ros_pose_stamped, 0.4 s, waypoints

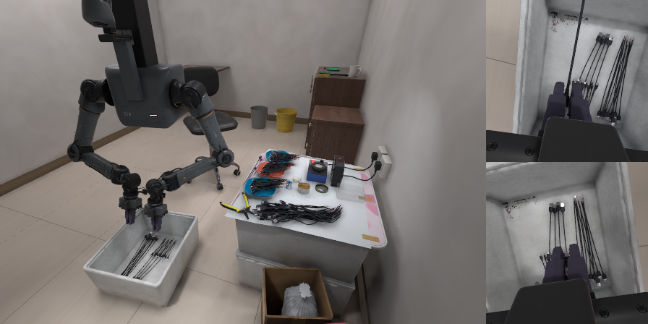R 299 -54 335, 35 -5 -94, -7 -100 3, 8. L 307 92 325, 25 -2 -97, -7 -100 0, 9. Base. Camera 1019 650 1144, -86 -15 -49, -17 98 -1
right_pose: {position: {x: 0.2992, y: -0.0535, z: 0.3346}, orientation: {x: 0.983, y: -0.033, z: 0.179, w: 0.020}}
right_gripper: {position: 0.0083}
left_pose: {position: {x: 0.3071, y: 0.0923, z: 0.3253}, orientation: {x: 0.991, y: -0.037, z: 0.126, w: 0.004}}
left_gripper: {position: 0.0092}
base: {forward: 0.0000, left: 0.0000, turn_left: 0.000}

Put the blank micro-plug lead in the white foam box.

right_pose: {position: {x: 0.2973, y: -0.0505, z: 0.1785}, orientation: {x: 0.983, y: -0.022, z: 0.179, w: 0.020}}
right_gripper: {position: 0.0000}
left_pose: {position: {x: 0.2974, y: 0.0950, z: 0.1694}, orientation: {x: 0.991, y: -0.015, z: 0.131, w: 0.003}}
left_gripper: {position: 0.0003}
base: {forward: -0.0001, left: 0.0001, turn_left: 0.000}
